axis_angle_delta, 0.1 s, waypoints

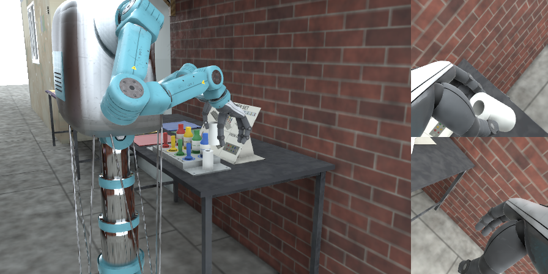R 271 -333 262, 0 0 -100, 100 9 0, 57, tips 15 11 124, 21 83 125, 4 83 125. L 380 -52 252, 0 0 -100, -98 21 0, 41, tips 15 -16 124, 21 -71 125, 4 -72 124. Base. Camera -370 -1279 532, 49 84 -22, 87 -50 0

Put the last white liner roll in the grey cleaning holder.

right position: 0.0 0.1 0.0; rotation: -0.71 0.14 0.69 0.1; gripper: 5.7; thumb: 0.0 0.0 0.0; index: 0.0 0.0 0.0; middle: 0.0 0.0 0.0
left position: 0.1 0.2 0.0; rotation: -0.99 0.14 -0.05 0.1; gripper: 2.7; thumb: 0.1 -1.0 -0.2; index: -0.1 0.9 -0.2; middle: 0.0 0.3 -0.1
base: 0.7 7.9 0.0
